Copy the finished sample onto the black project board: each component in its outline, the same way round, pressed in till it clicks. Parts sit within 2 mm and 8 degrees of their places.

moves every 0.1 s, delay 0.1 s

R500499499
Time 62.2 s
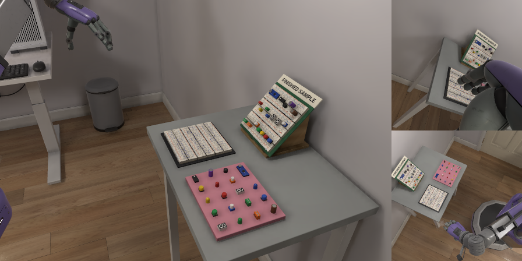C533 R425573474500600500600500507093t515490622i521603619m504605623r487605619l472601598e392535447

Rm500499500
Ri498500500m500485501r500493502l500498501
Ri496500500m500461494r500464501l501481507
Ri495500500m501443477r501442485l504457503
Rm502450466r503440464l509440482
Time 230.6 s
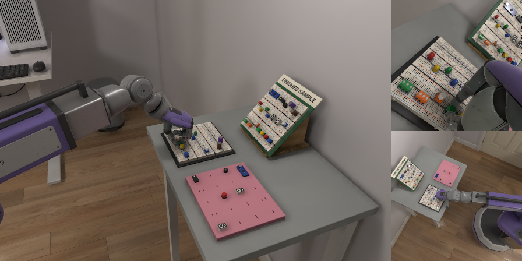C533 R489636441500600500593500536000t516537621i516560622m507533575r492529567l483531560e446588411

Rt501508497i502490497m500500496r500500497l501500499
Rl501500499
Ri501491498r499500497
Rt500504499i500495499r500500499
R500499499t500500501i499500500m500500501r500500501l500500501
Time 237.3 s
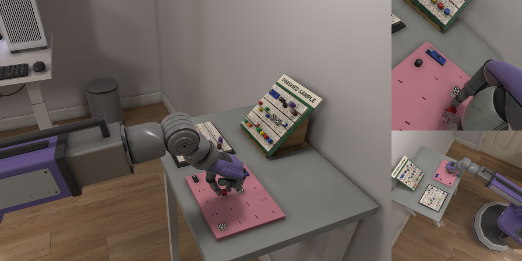C533 R519634388500600500593500536000t516535621i516560622m507533577r492530569l483531562e471586367

hold
Rr500500501l501500502
R499496499
R499493499i500499500m500500501
R500488499
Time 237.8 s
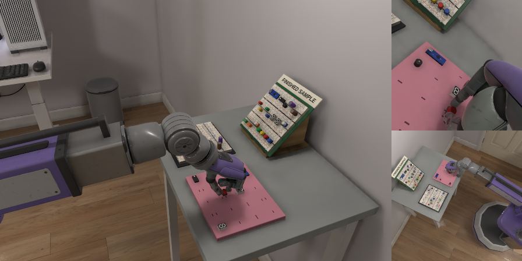C533 R519633388500600500593500536000t515535621i516560622m507533578r492530571l483531563e471586367

R499485500
R497485503t500504499i500497499
R494488508
R492492513
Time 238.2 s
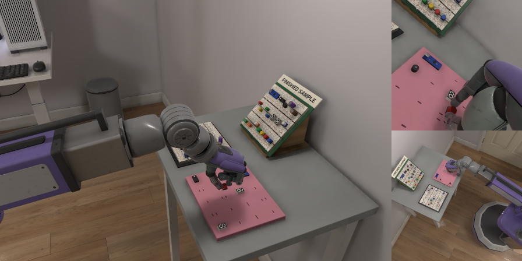C533 R519628388500600500593500536000t515536621i516560622m507533579r492530572l483531564e470582368

R489495518
R485496525
R481497531
R477498538
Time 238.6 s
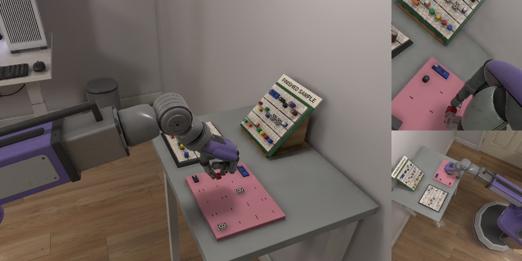C533 R515626395500600500593500536000t515536621i516560622m507533579r492530572l483531564e467580374

R475498542
R474499544
R474499544
R476499540
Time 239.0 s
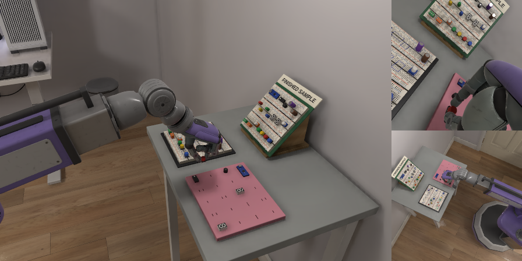C533 R505626412500600500593500536000t515536621i516560622m507533579r492530572l483531564e458579387

R479500535
R483501528
R486503523
R489505516
